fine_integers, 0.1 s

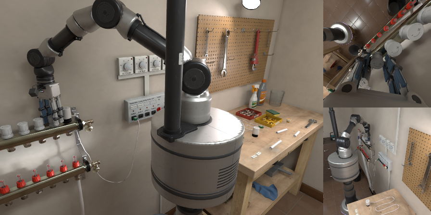R 450 405 317, 0 0 -100, 83 56 0, 44. Camera -477 547 689, 73 -58 -36, -62 -79 2
44969,40507,31732,-14798,-27699,-43,4393

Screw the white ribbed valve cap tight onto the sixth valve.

44978,40492,31732,-14899,-27644,-42,2996
